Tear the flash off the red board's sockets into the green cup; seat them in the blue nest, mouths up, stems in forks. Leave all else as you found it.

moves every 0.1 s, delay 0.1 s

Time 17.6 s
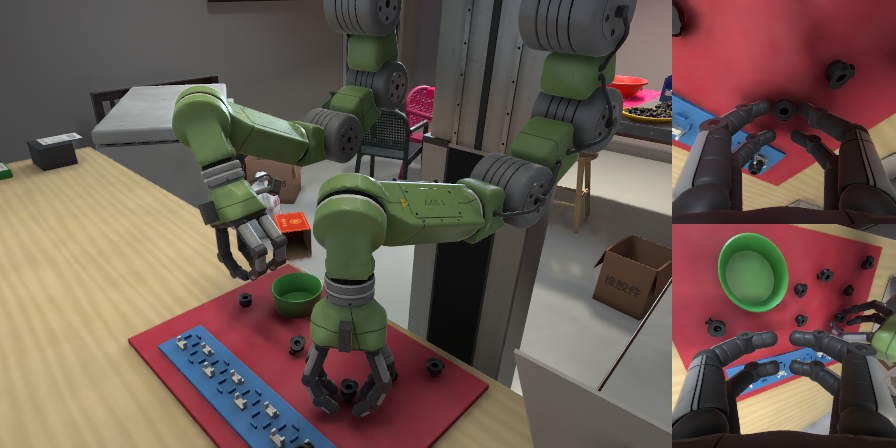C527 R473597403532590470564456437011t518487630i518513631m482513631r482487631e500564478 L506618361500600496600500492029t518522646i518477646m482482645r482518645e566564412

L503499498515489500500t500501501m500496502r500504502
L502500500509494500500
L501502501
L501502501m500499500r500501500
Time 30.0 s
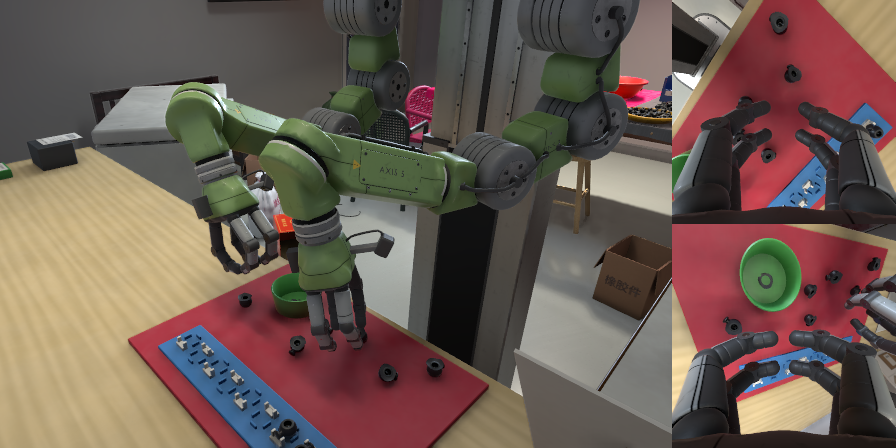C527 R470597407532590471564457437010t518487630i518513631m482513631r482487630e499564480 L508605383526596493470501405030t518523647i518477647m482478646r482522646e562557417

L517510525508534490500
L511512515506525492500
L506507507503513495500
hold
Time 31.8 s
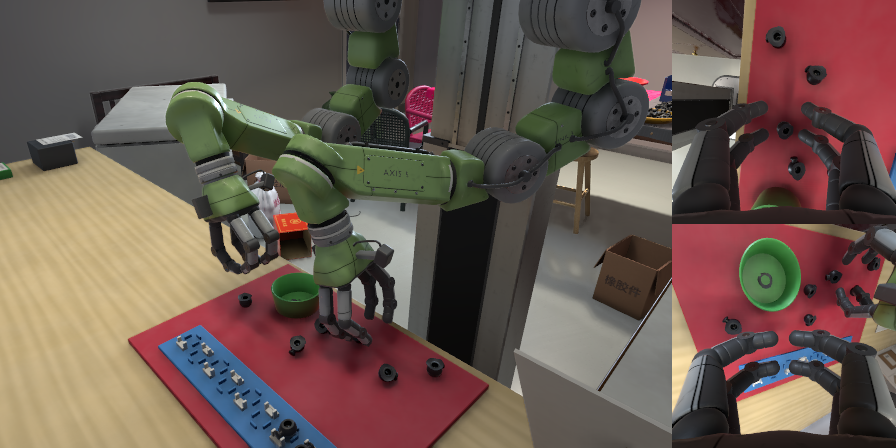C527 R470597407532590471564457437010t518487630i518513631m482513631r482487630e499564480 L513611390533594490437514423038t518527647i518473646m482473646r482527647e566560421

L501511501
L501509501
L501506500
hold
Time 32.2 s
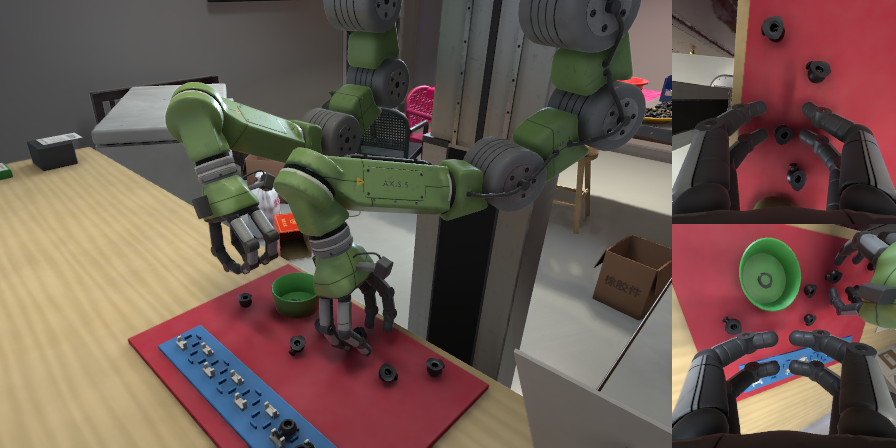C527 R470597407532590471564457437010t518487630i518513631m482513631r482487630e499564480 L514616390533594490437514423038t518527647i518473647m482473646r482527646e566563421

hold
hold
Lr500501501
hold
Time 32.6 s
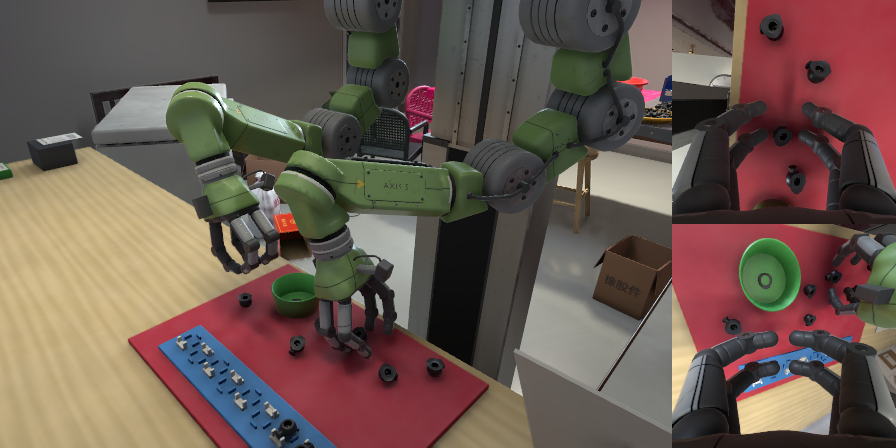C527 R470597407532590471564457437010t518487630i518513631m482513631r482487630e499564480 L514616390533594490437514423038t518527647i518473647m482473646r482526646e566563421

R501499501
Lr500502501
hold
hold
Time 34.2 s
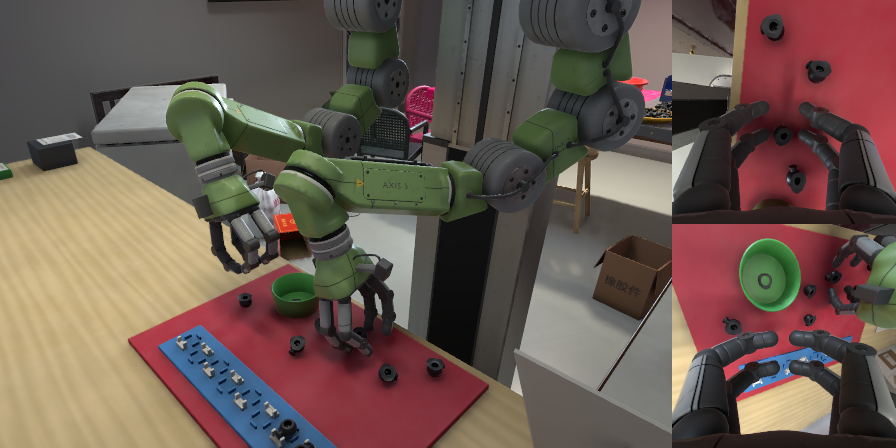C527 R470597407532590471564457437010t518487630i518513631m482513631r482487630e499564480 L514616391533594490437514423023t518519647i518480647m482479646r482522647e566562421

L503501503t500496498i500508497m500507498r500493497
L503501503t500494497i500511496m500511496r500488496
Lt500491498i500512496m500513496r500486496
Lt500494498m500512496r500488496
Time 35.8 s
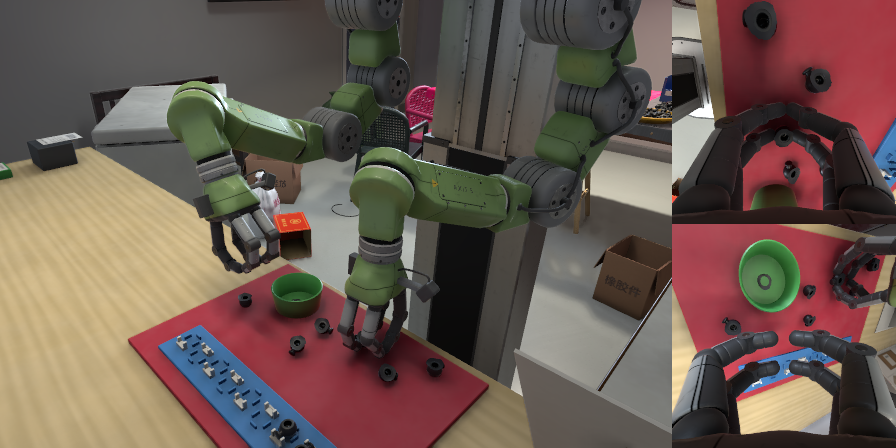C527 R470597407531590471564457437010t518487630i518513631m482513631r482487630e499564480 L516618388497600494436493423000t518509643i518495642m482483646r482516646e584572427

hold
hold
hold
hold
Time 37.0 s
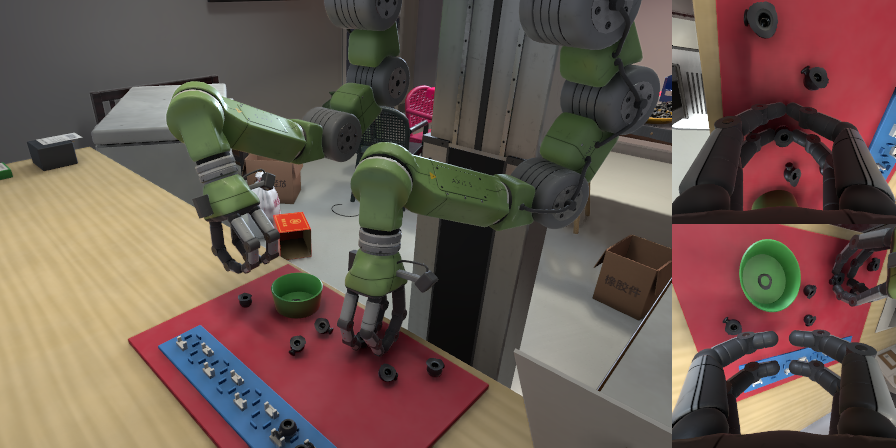C527 R470597407531590471564457437010t518487630i518513631m482513631r482487630e499564480 L515617388496598481436483425000t518509643i518495642m482483646r482516646e588573428

hold
hold
L501500501500501500500t500503501i500497501m500507498r500494498
Lt500509503i500489503m500500499r500501500
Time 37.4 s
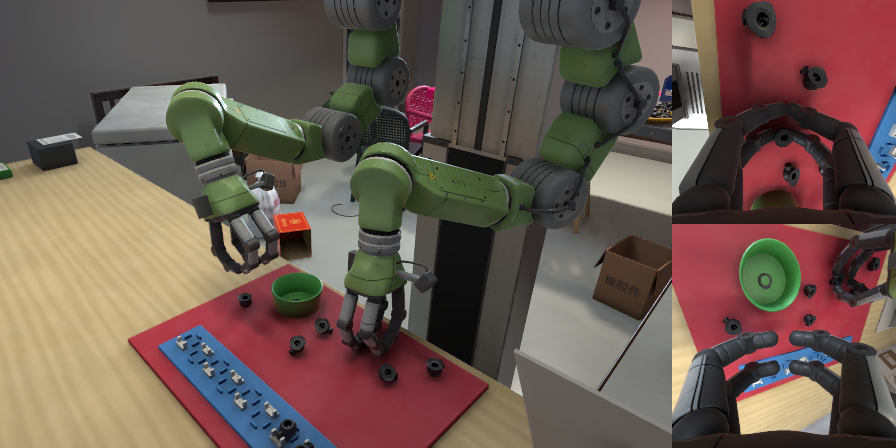C527 R470597407532590471564457437010t518487630i518513631m482513631r482487630e499564480 L515617388496598481436483425000t518509643i518495642m482483646r482516646e588573428

Lt500513503i500483504m500495501r500506501
Lt500511502m500494501r500507501
Lm500494501r500507501
L501499500m500493501r500503500
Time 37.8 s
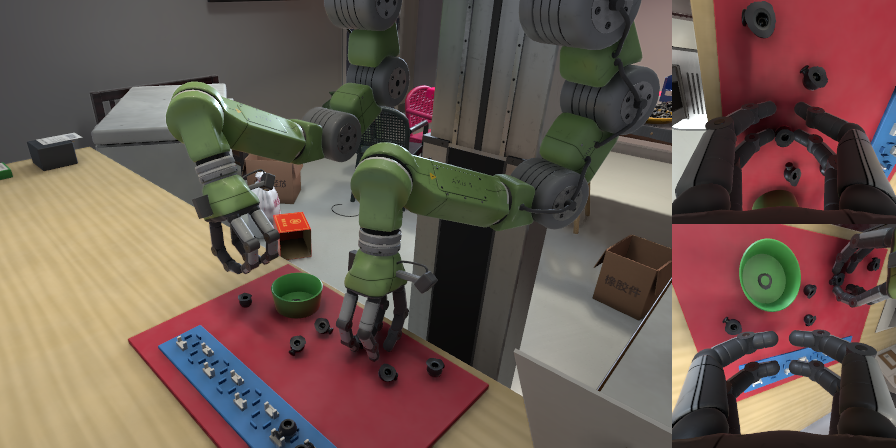C527 R470597407532590471564457437010t518487630i518513631m482513631r482487630e499564480 L515617388495598482436483425026t518522646i518480646m482481646r482521646e588573428

L500499501m500493501
L498500503501501498500m500494501
L495501505503503496500m500495501
L491501508505505494500
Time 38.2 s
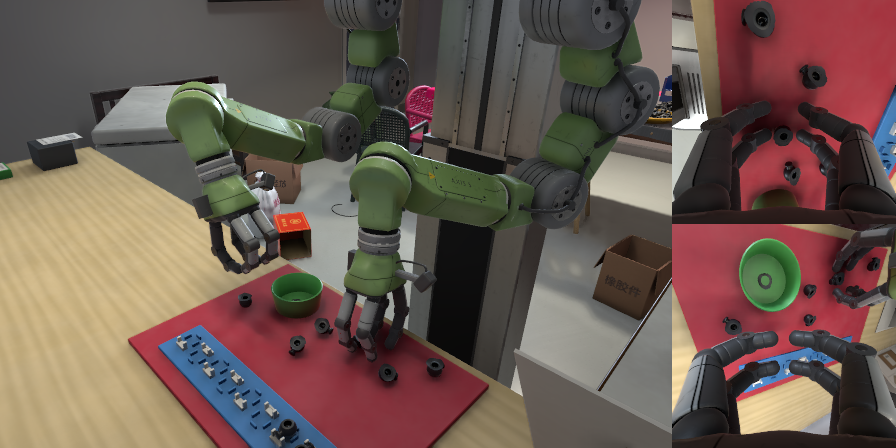C527 R470597407531590471564457437010t518487630i518513631m482513631r482487630e499564480 L515617389497598483435485426029t518523646i518478646m482477646r482523646e586573427

L486500512506506493500m500495502
L486500512506506493500
L489500510505505494500
L494501506503503497500m500498501
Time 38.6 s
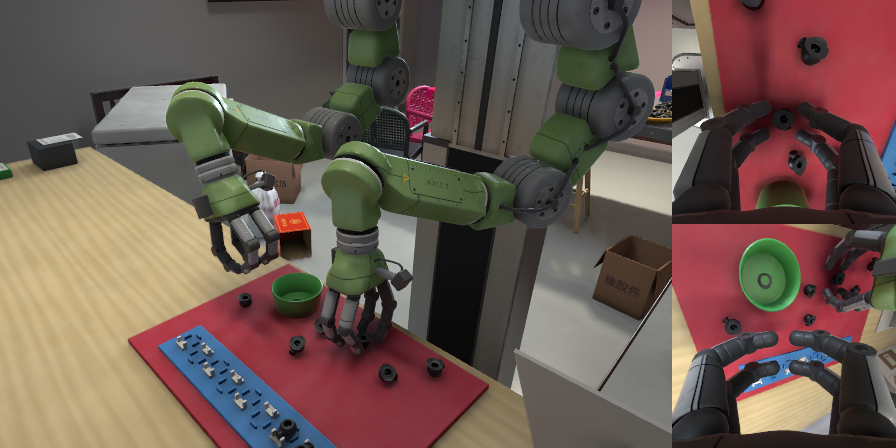C527 R470597407531590471564457437010t518487630i518513631m482513631r482487630e499564480 L510618393506599491428498431029t518523646i518478646m482474647r482523646e577570424

L498502503m500499500
Lm500501500
L501502501
Lm500501500
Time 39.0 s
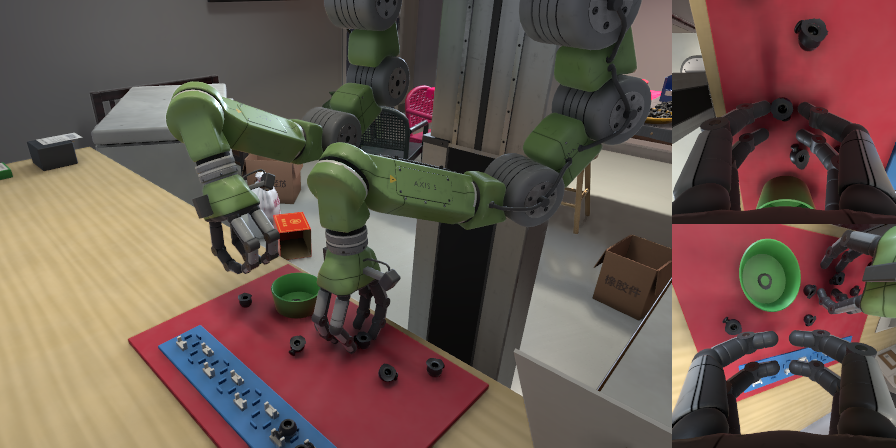C527 R470597407531590471564457437010t518487630i518513631m482513631r482487630e499564480 L509618394507599493426501432029t518523646i518478646m482474647r482523646e576570424

Lm500502500
Rt500498500i500502500m500502500r500498500 L500501500499497500500t500498500i500502500m500503500r500498500
Rt500496500i500503500m500504500r500496500 L500501499499486500500t500496500i500505500m500509500r500492500
Ri500503500 L499500498499476501500t500496500m500512500r500491500
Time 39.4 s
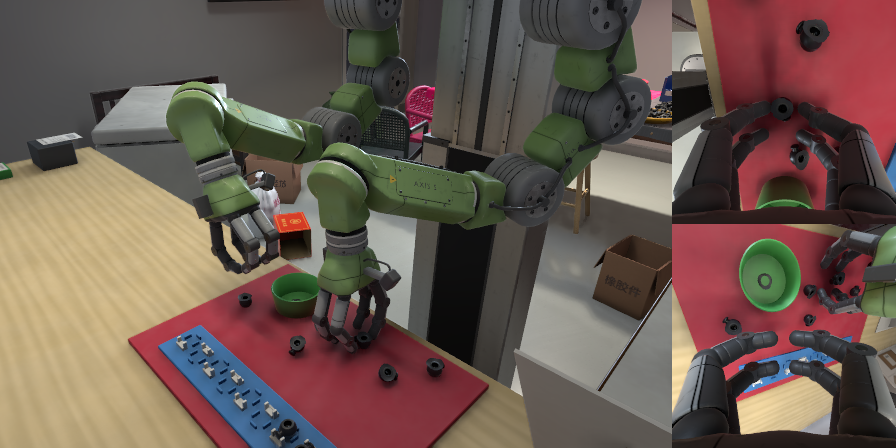C527 R470597407531590471564457437013t518486630i518514631m482514631r482486630e499564480 L509618394508599493432501427026t518521646i518479646m482474647r482521646e575569423

L500500498499480501500t500496500i500505500r500496500
Rr500499500 L500501499t500496500i500505500m500507499r500496500
Lt500496500m500505499
Lt500495498i500508497m500510496r500493497
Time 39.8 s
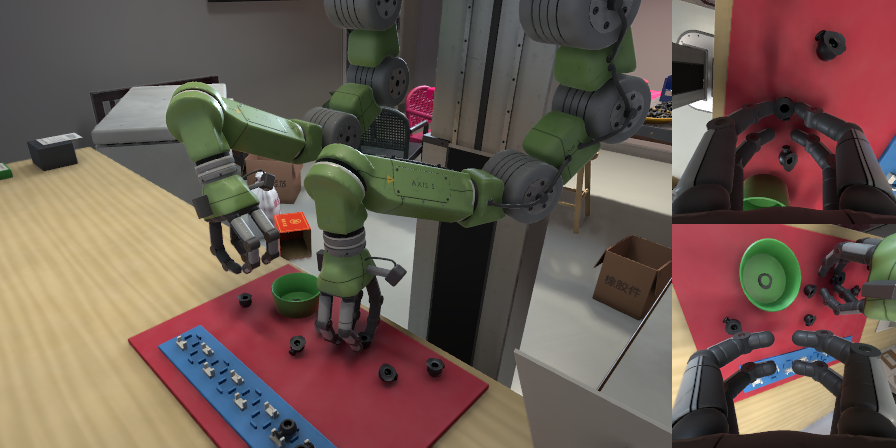C527 R470597407532590471564457437017t518483630i518516631m482517631r482483630e499564480 L508618393509599494445500416018t518517647i518483647m482482647r482515646e574568423

Lt500484493i500524488m500526488r500477489
L501499500t500474486i500537477m500536478r500466479
L501496500i500536478m500529482r500471482
L501492500i500535480m500525485r500475485
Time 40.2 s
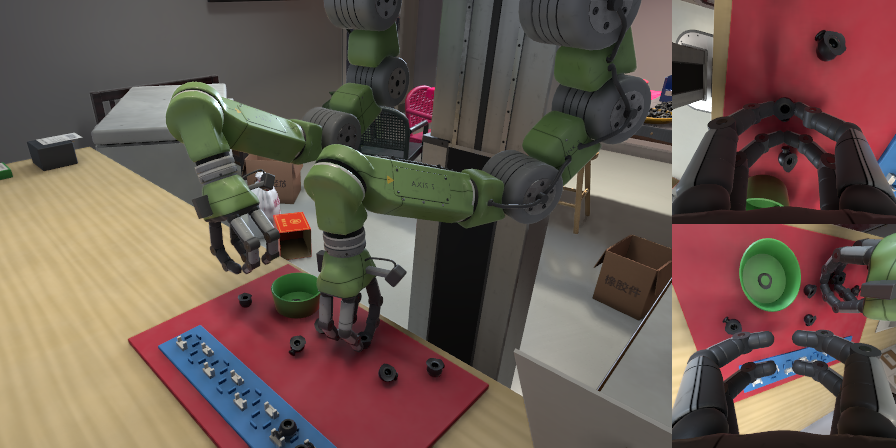C527 R470597407532590471564457437017t518483630i518516631m482517631r482483630e499564480 L508617393509599494446500416014t518515646i518485645m482495642r482505642e575568423

L501486501t500476488i500534481m500523486r500476486
L500481501501498500500t500477489i500533482m500523487r500477487
L498480499502488502500
L497483498503477504500t500478489i500532483m500522487r500478487
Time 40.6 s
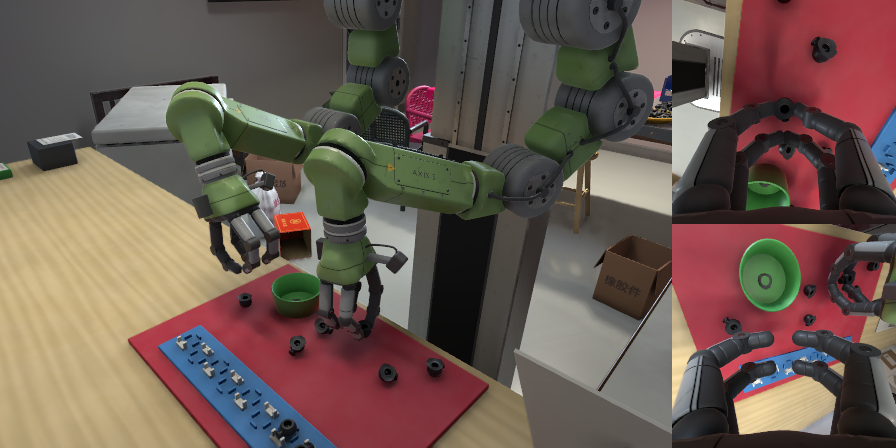C527 R470597407532590471564457437017t518483630i518516631m482517631r482483630e499564480 L508611393508600496451500413014t518515645i518485645m482495642r482505642e574564423

L494485497504466505500
L491487497506458505500t500479490i500531484m500521488r500479488
L490490497507455504500i500530485m500520489
L490492498508454503500r500480489
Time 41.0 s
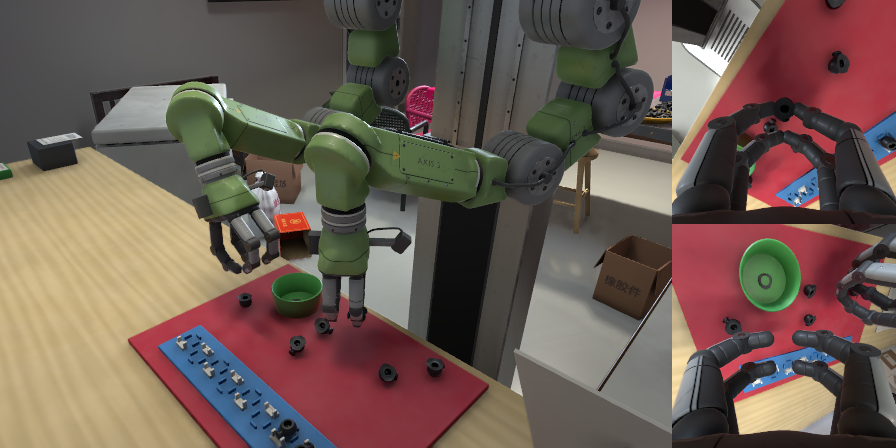C527 R470597407532590471564457437017t518483630i518516631m482517631r482483630e499564480 L504605392500600506506506400014t518515645i518485645m482495642r482505643e572558421

L490494498509454501500t501480491e495493494
L490495499510455500500e495498494
L491497500511455499500i500529485m500519489r500481489e496500495
L493499501512455498500i500528486m500518490r500481490e498500496
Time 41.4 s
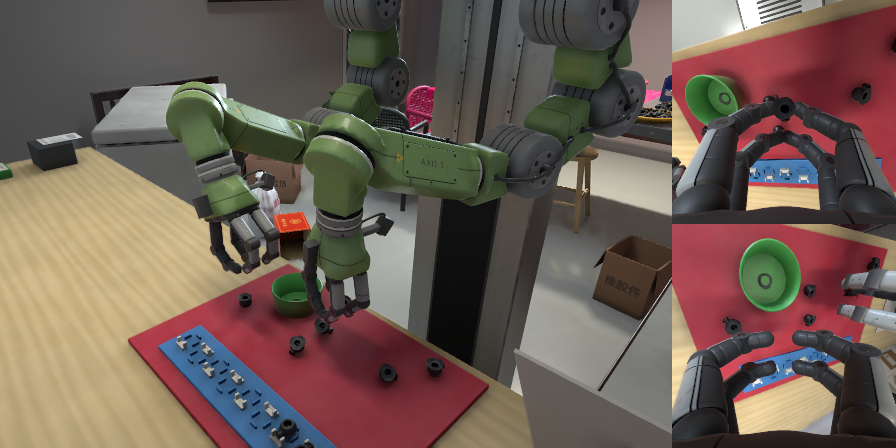C527 R470597407532590471564457437017t518483630i518516631m482517631r482483630e499564480 L500603392492598518566519427014t519516646i518485646m482495643r482505643e570556419

L493500502513455496500t500481491r500482490e499500496
L494500503514456495500i500527487e499501496
L494501504515457494500e500501497
L494502505516457492500e500502497
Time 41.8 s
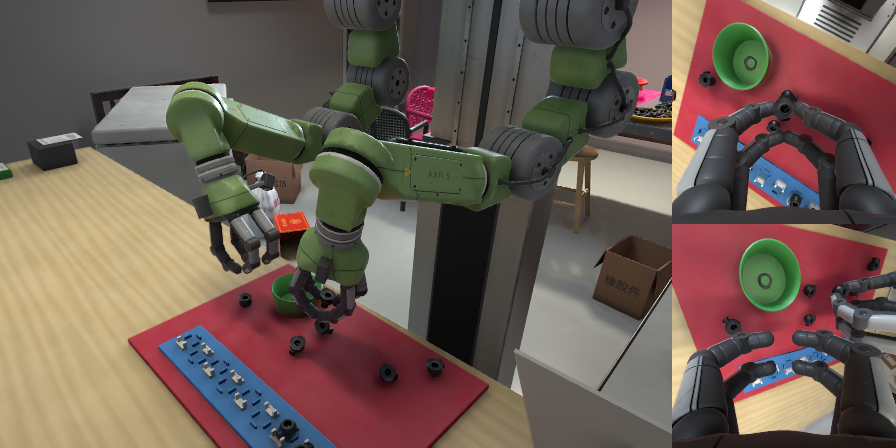C527 R470597407532590471564457437017t518483630i518516631m482517631r482483630e499564480 L496604393483594530597521487014t519516646i518485646m482495643r482505643e570556417

L493502507517457491500e500501498
L494502508518458490500e501502499
L494501509519459488500e501501499
R502500499 L493501510520460487500e500501499
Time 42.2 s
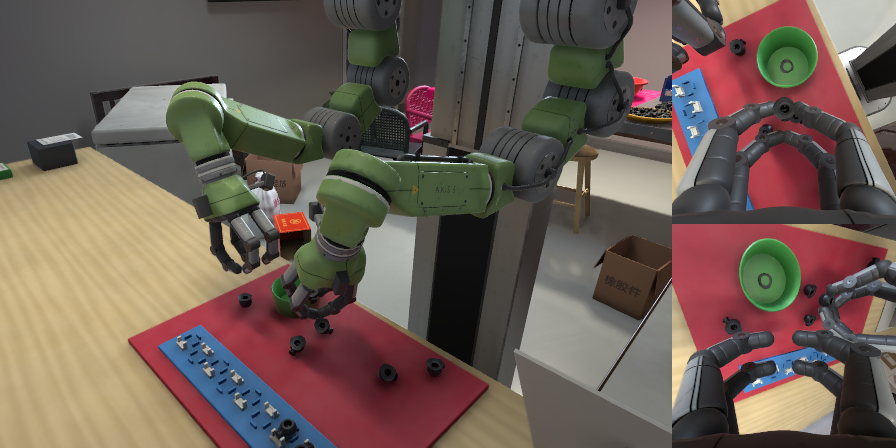C527 R470597407532590471564457437017t518483630i518516631m482517631r482483630e499564480 L493605397475588541587501549014t519516646i518485646m482495643r482505643e570557416

R508500493 L493501510520461486500e501500499
R515499486 L494501510521463485500e502499500
R517499483499500500500 L496500509519468487500e502501500
R516500484e501503496 L497499507515476489500e502503500
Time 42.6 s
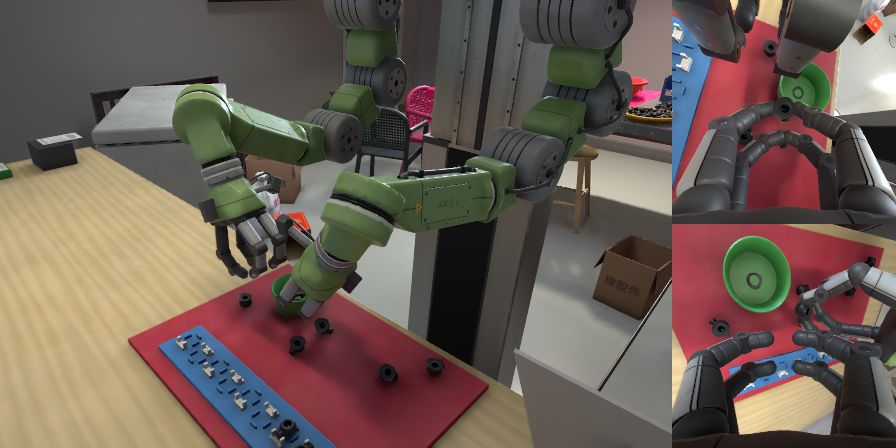C527 R474597402531590470564457437017t518483630i518516631m482517631r482483630e500565478 L490605401468580551548467581014t519516646i518485646m482495643r482505643e571557416

R513504490e502504497 L499499504508486494500e500502499
R509508497 L500498501503495498500
R507510500 L501500501
R506507500
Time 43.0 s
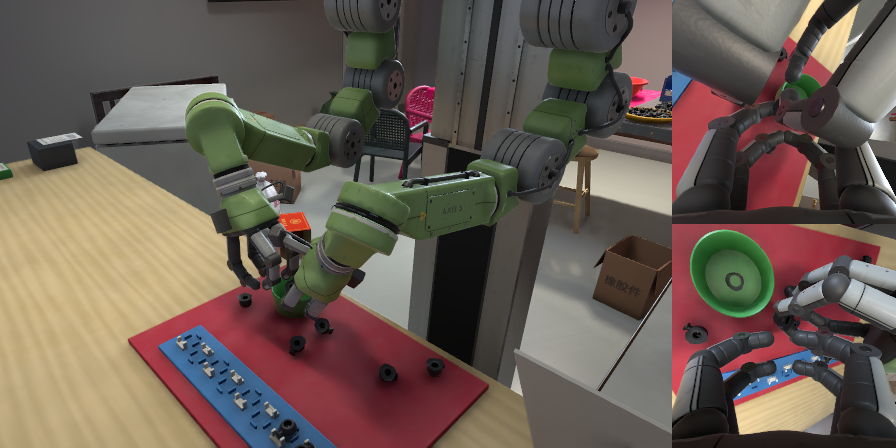C527 R479600399532590470564456437017t518483630i518516631m482517631r482483630e501567478 L489604402466578553535458584014t519516646i518485646m482495643r482505643e571557416

hold
R501501501
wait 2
R501500501t500503500i500497500m500497500r500503500
R502500500500501499500t500506500i500495500m500495500r500505500 Li501527487m500517490
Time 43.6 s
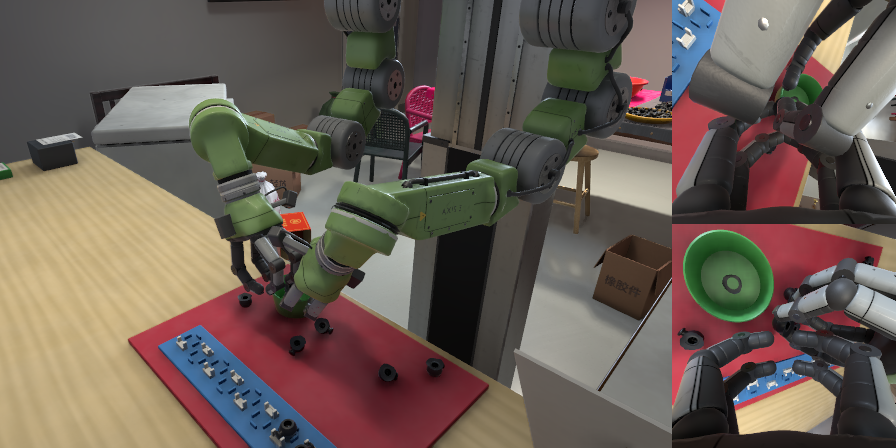C527 R479601399532590470564456437017t518483630i518516631m482517631r482483630e502567478 L489605402466578553536458584014t519516646i518485646m482495643r482505643e571557416

R502501500i500495500m500495500 Li501527487
R502501500500500500500t500504500i500495500m500495500r500505500 Li501527487
R503501500t500503500i500494500m500495500r500505500 Li501527487
R503501500t500503500m500495500r500505500 Li502527487
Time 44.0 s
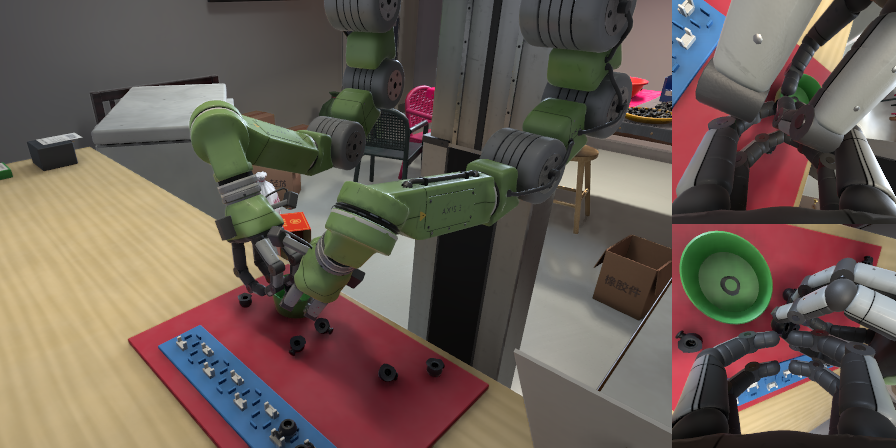C527 R480602399532590470564456437006t518489631i518511631m482511631r482489631e502568478 L489605402466578553536458584014t519516646i518485646m482495643r482505643e571557416

Rt500503500i500494500m500495500r500505500 Lt499481492i502527487m500517491
Rt500503501m500495500r500505500 Li502527487
Rt500503501 Li502527487
Rt500502498i500494496m500494496r500505497 Lt500482492i502527487r500483491
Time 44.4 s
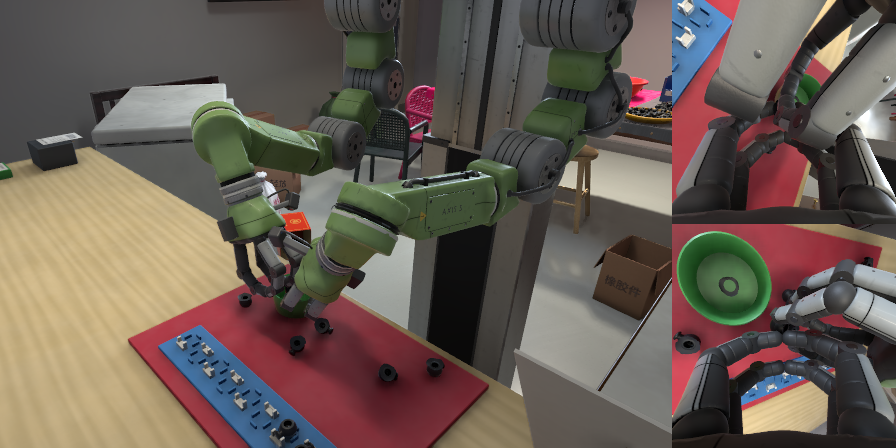C527 R480602399532590470564456437000t518492631i518506632m482507632r482493631e502568478 L489605402466578553536458584014t518515646i518485646m482495643r482505643e571557416

R501500500r500505496 Lt500483493i502525488m500515492r500485492
R503499499t500503497i500492495m500493495r500507496 Lt501484493i502524489m500514493
R505498498m500494497 Lt501485493i502524489r500486493
R506496497499500500500t500504499 Li502523489m500513493r500487493
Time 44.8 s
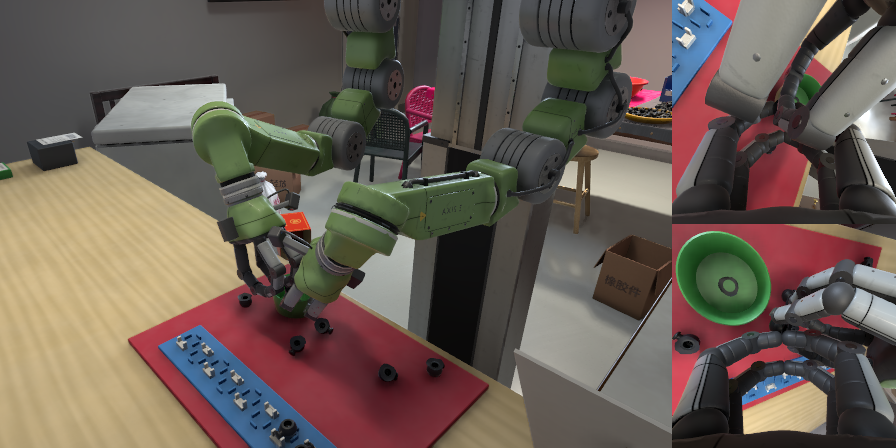C527 R481602398532590470564456437000t518492629i518505631m482506630r482494630e502568478 L489605402466578553536458584015t518515646i518485646m482495643r482505643e571557416

R506495496498501498500m500493497 Lt500485494i502522490m500513494r500487494
R504492495496502494500t500505499i500493496m500492496r500507496 Li502522490
R500490496494503492500t500505497i500492495m500491495r500508495 Li502523490
R492489499495503494500t500506497r500509495 Lt500485494i502522491m500512494r500488494
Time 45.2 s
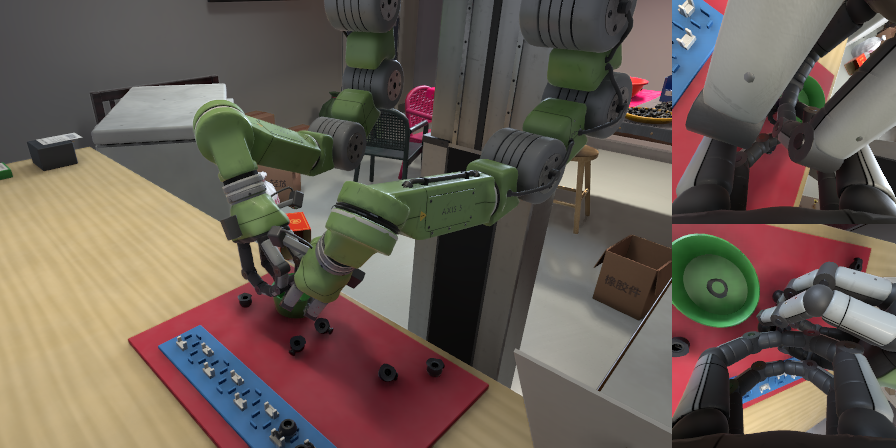C527 R483599396536587466560450437000t518493631i518504631m482506631r482494631e501568478 L489604402466578553536458584015t518516646i518485646m482495643r482506643e571557416

R488491503t500506496i500490494m500490494r500510494 L502500500499499499500t500486494i502521491m500511494
R492496511501501503500i500489493m500489493 L505498493497495495500i502520492m500510495r500489495
R500503518503501508500t500507496m500488493r500511493 L508497484496489490500t500487495i502519492r500490495
R506511527505502512500t500507495i500488492m500488492r500512492 L507496473494483486500i502519492m500509495r500491495
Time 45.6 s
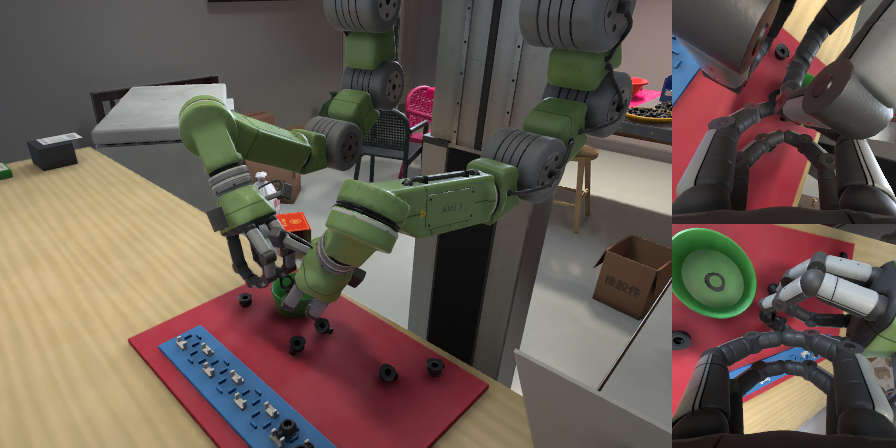C527 R479597399536586463558449437000t518493631i518504631m482505631r482494631e502568480 L490604399468581549529459586015t518516646i518484646m482495643r482506643e571556416

R508516532505503514500t500508495i500487491m500487491r500513492 L502496464491479484500t500488495i502518493m500509496
R508522528505503515500i500486491m500486491 L495496457490477483500i502518493r500491496
R506526519505502515500t500509494i500485490m500486491r500514491 L489498453489477484500i502518493m500508496
R503524509505502513500i500485489m500485490 L485499451488476486500i501518492
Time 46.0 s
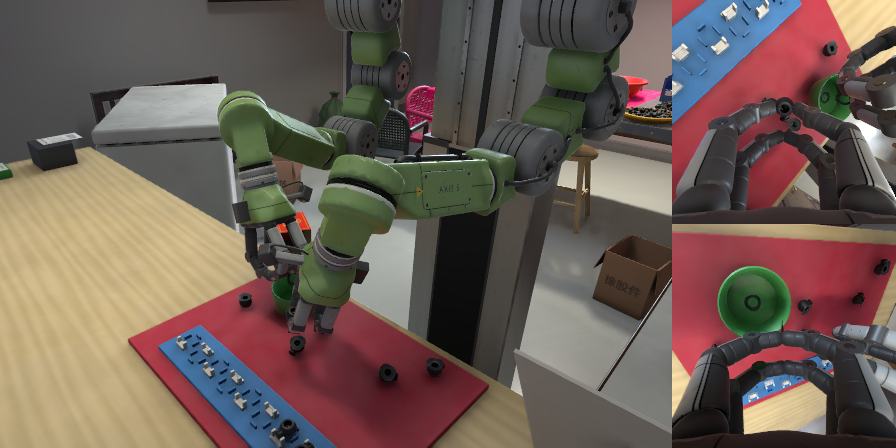C527 R481605410516594468564466431000t518493631i518504631m482505631r482495630e512571492 L491603383475592531492467594015t518516646i518484646m482494643r482506643e564551411

R501517503504502510500i500486490m500486491 L483501453488475488500i501518492
R501509501502501506500 L484504458487474489500i501518493
L486507466486475491500i501518493
L490512479487478493500i501518493
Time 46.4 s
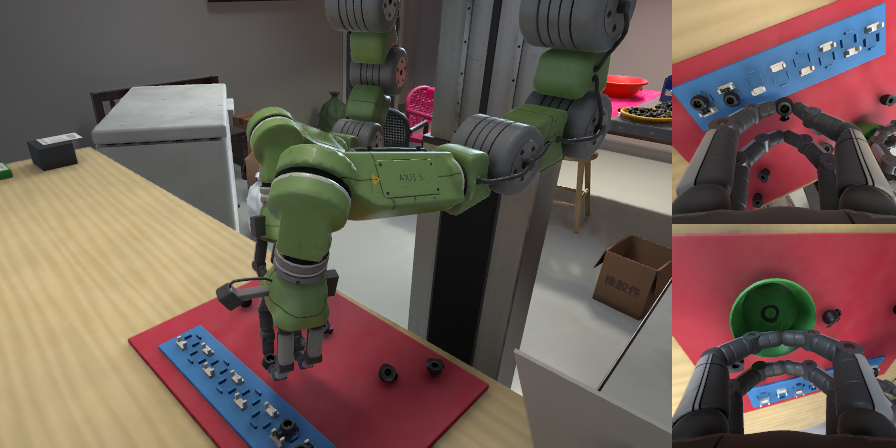C527 R481611412504596473566477429000t518493631i518504631m482505631r482495630e514573494 L484605363486599508455487588015t518516646i518484646m482494643r482506643e554549404

L494515490490483496500i501518493r500492496
L497510497494490498500i501518493
Li501518493e499514502
Li501518493
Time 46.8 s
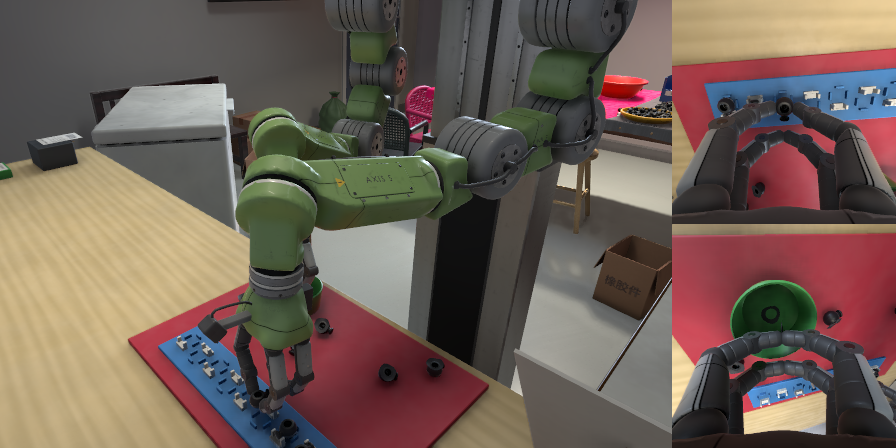C527 R481611412504596473567477429000t518493631i518504631m482505631r482495630e514573494 L482610358492600494437500578015t518516646i518484646m482494643r482506643e551551405

L501500501
L501500501499500500500
hold
hold
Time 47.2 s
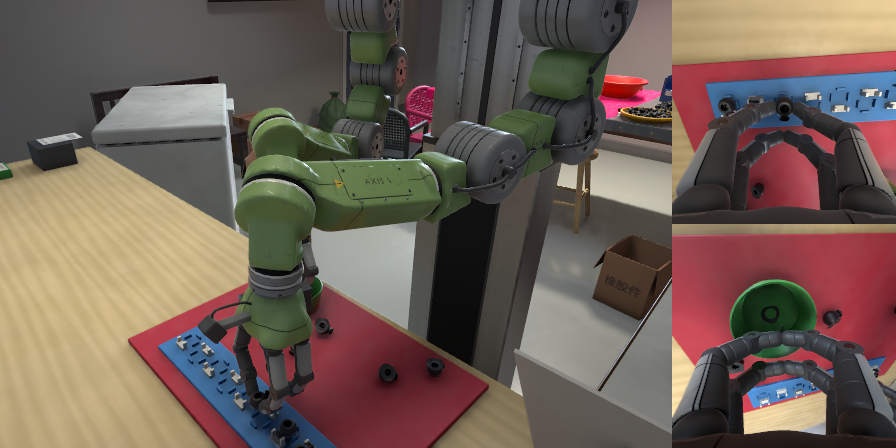C527 R481611412504596473567477429000t518493631i518504631m482505631r482495630e514573494 L482610358492599493437500577015t518516646i518484646m482494643r482506643e551552405

Rt500507496i500491493m500490494r500510494 L501504501502496498500t500489495i501517493m500507496
Rt500502498i500498497m500497498r500503498 L501509502504492497500t500490496i501516494m500506497r500493497
Rt500497500i500505499m500504500r500497500 L500512502503493497500i501515494r500494497
Rt500493500i500508500m500508500r500492500 L500511501t500491496i501515494
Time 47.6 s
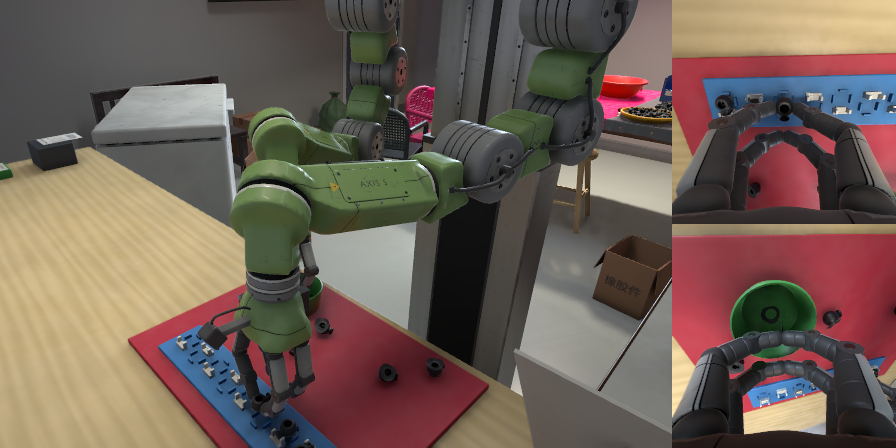C527 R481611412504596473567477429000t518493630i518505631m482506631r482494630e514573494 L482613358495600496431500573015t518516646i518484646m482494643r482506643e549551404

Rt500495500r500493500 L501508501500500500500i501514495m500505498r500495498
Rt500497500 L501503501i501514495
Rm500502500 L501501501
Li501514495r500495498
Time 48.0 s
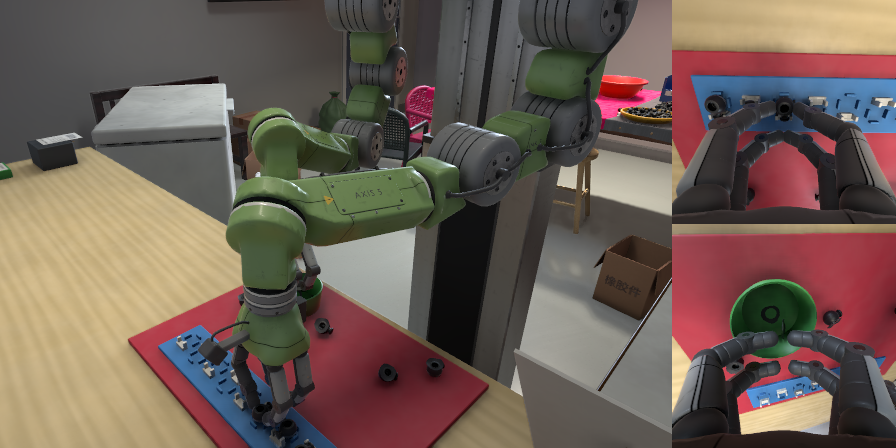C527 R481611412504596473567477429009t518487630i518512631m482513631r482487630e514573494 L482616359496600496431500572016t518516646i518484646m482494643r482506643e549552404

Li501514495
Lt501491497i501514495
Li501514495
hold
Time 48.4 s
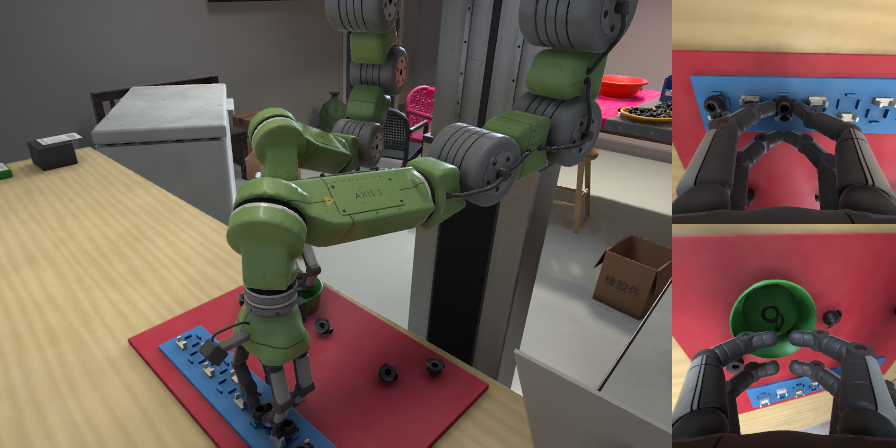C527 R481611412504596473567477429010t518487630i518513631m482513631r482487631e514573494 L482616359496600496431500572016t518516646i518484646m482494643r482506644e549552404

hold
R501495500 Lt500492497i501512495m500504498r500496498
R501489500 Lt500496499i500506498m500502499r500498499
R499481499 Lt500501500i500499500m500499500r500501500
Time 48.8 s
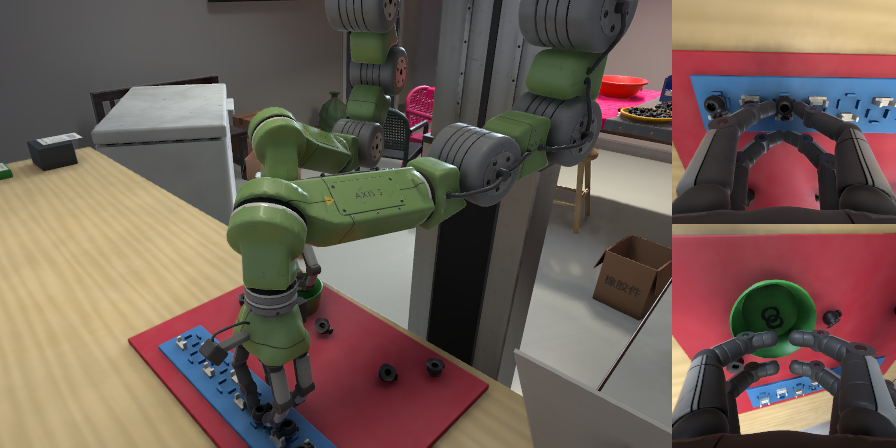C527 R481610412504596472567477429010t518487630i518513631m482513631r482487631e513572494 L482616359496600496431500572016t519516646i518484646m482494643r482506644e549552404

R496474497500500499500 Lt500501500
R490473490499498493500 Lt500502500i500498500m500498500r500502500e499504499
R484476483498495486500 Lt500502500i500498500m500498500r500502500
R481485482497493482500 L500499500t500504500i500496500m500496500r500504500
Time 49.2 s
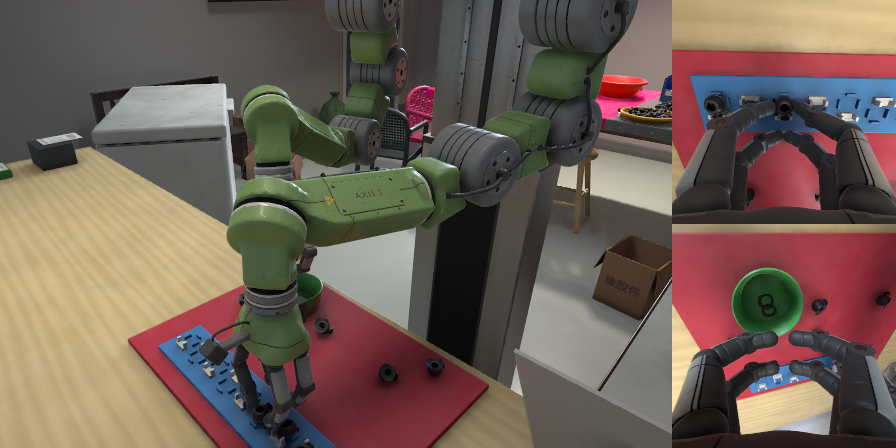C527 R479600409511595472566472431010t518487630i518513631m482513631r482487631e507568485 L482616359496600496431500572020t519518647i518482647m482492644r482508644e549553404

R483494485497494483500 L500497500t500505500i500495500m500489502r500511502
R490498492498496489500 L501494500t500503500m500488502r500512502
L502489501m500490502r500510502
L507480503t500501500m500494502r500506502
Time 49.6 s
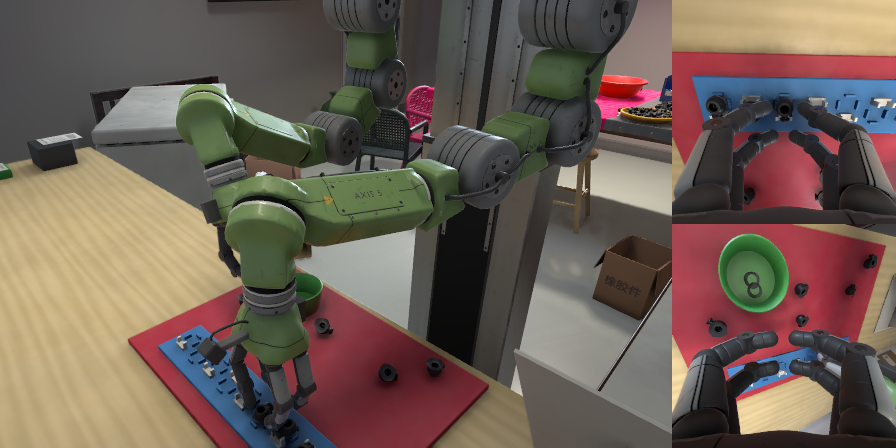C527 R473597403532590471564456437010t518487630i518513631m482513631r482487631e500565478 L482614358496600496431500572029t519523647i518477647m482482645r482518645e549552404

L514474506m500496501
L528477511r500502501
Re499499499 L542483515500500500500r500501500e534504519
L552491519
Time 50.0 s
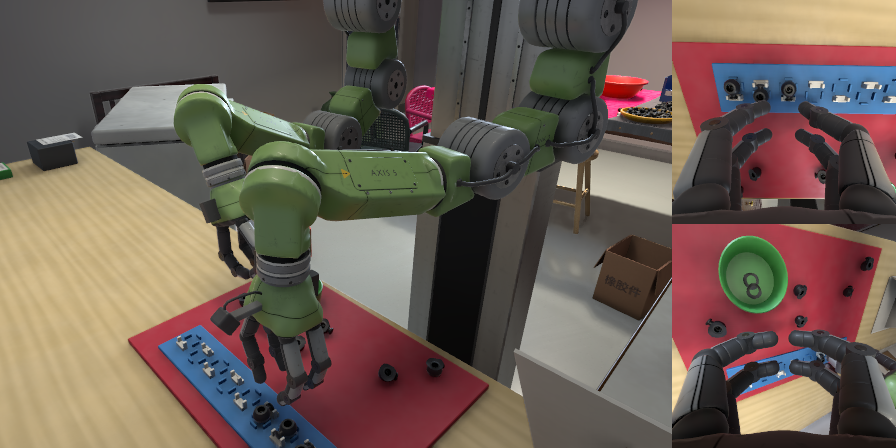C527 R473597403532590470564456437010t518487630i518513631m482513631r482487631e500565479 L490605362495600496431500572030t519523647i518477647m482477646r482522647e559551409

R501500500 L555496520500499500500
L557499521500499500500
L557500520500500500500
L556502521499500500500
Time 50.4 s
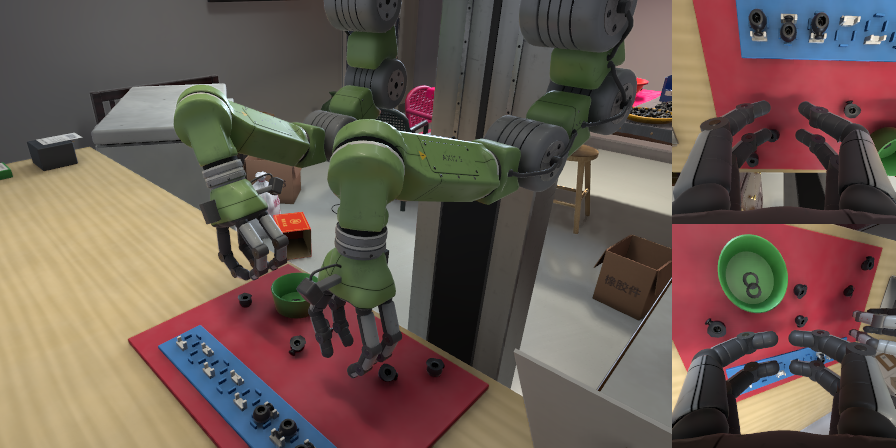C527 R473597403532590470564457437010t518487630i518513631m482513631r482487631e500565478 L513603370494600495430499572030t519523647i518477647m482477646r482523647e579553422

L555504520
L550507518500500500500
L542511516500500500500
L530516512
